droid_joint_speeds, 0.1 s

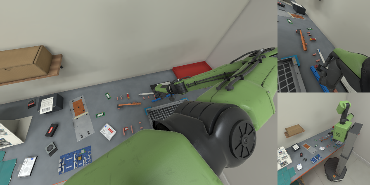R joints -56 90 119 -17 78, 326 -343 60, -3 5 -100, 96 29 -2, 6, tips 18 32 106, 18 62 109, 6 45 64, -10 43 57. Torso joints 753. Base. Camera 109 -37 692, 44 -27 -86, -53 -85 0

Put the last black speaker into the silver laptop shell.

[0.00, 0.02, 0.00, 0.00, 0.02, 1.00, 0.000, 0.000, 0.000, 0.000, 0.000, 0.000, 0.000, 0.000, 0.000, 0.000, 0.000, 0.000, 0.000, -0.071, 0.002, -0.59]
